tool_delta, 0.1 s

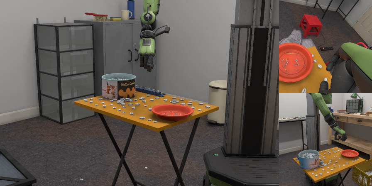R 47 275 1489, 5 100 6, -16 6 -99, 15, tips 17 26 106, 17 68 108, 6 44 74, -10 40 66. Base. Camera 444, 0 24 97, 100 -1 0

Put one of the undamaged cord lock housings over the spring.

R500500504500500500501t500500500i500500500m500500500r500500500 B500500500
